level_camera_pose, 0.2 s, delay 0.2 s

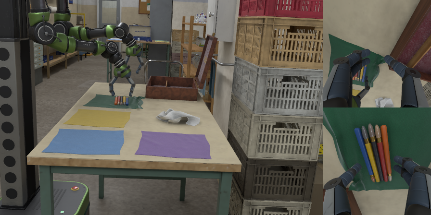R -190 388 1803, 0 100 0, -100 0 2, 74, tips 0 -45 145, 12 45 146, -12 46 147. L -149 296 1989, 0 100 0, 97 0 24, 31, tips 0 25 146, 12 -24 147, -12 -23 147. Base. Camera 1286, 1 25 97, 100 -5 0
R452597701500600500400500502074t500500500i500500500m500500500 L463574747500600500597500524031t500500500i500500500m500500500 B500500500

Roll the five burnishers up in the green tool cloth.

R456597697500600500400500503064t500505500i500496500m500496500 L466578737500600500599500517031t500499500
